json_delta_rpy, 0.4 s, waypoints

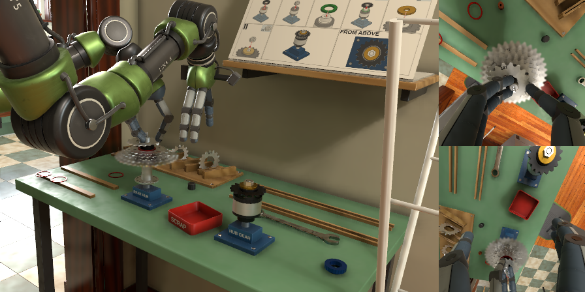R 583 13 201, 0 0 -100, -79 -61 0, 126, tips 0 -75 146, 12 74 147, -12 74 147. L 519 144 159, 0 -1 -100, 75 -66 1, 20, tips 0 32 145, 12 -5 147, -12 -5 147. Base. Camera 50 -757 435, 58 76 -28, 80 -60 5

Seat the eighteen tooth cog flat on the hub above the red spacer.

{"right": {"position": {"x": 0.5, "y": -0.5, "z": -0.3}, "rotation": {"roll": 0.0, "pitch": 0.1, "yaw": 0.0}, "index": {"index_x": 0.0, "index_y": -0.1, "index_z": 0.0}, "middle": {"middle_x": 0.0, "middle_y": -0.1, "middle_z": 0.0}}, "left": {"position": {"x": 1.4, "y": -1.5, "z": -0.4}, "rotation": {"roll": -0.1, "pitch": 0.0, "yaw": 0.0}, "grip": 0.45, "thumb": {"thumb_x": 0.0, "thumb_y": 18.1, "thumb_z": 0.0}, "index": {"index_x": 0.0, "index_y": -28.9, "index_z": -1.5}, "middle": {"middle_x": 0.0, "middle_y": -28.3, "middle_z": -1.6}}, "base": {"forward": 0.1, "left": 0.1, "turn_left": 0.0}}
